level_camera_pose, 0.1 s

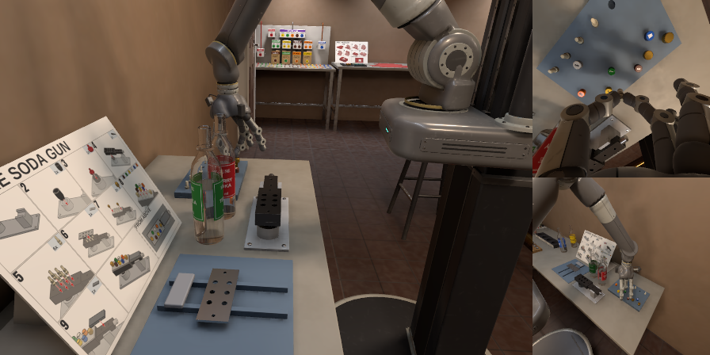R -94 342 1018, 5 100 6, 74 -7 67, 2, tips 0 -13 175, 30 95 177, 0 12 177, -30 95 176. Base. Camera 451, 1 39 92, 100 -2 0
R476586504505600506574493567002t500500500i500500500m500500500r500500500 B500500500

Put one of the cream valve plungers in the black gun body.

R486583496506600505574492567000t500515493m500476489
